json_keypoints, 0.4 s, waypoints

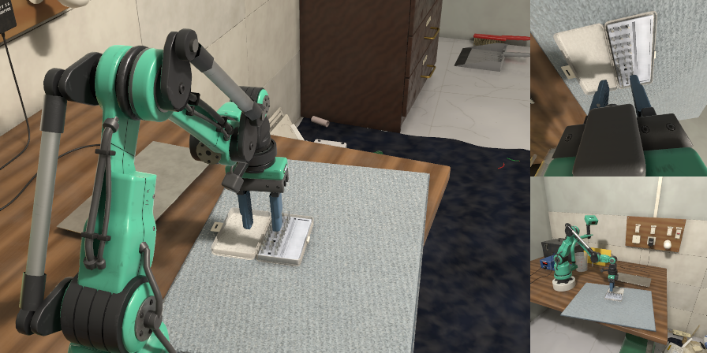R 347 13 61, 0 -5 -100, 16 -98 5, 31. Camera -345 -315 619, 77 36 -54, 40 -92 -4
{"arm": {"points": [346.0, 19.1, 181.2, 342.4, 38.1, 60.1, 350.8, -12.1, 62.7]}}

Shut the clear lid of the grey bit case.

{"arm": {"points": [347.5, 97.9, 180.1, 346.2, 103.1, 51.0, 361.1, 13.8, 82.9]}}
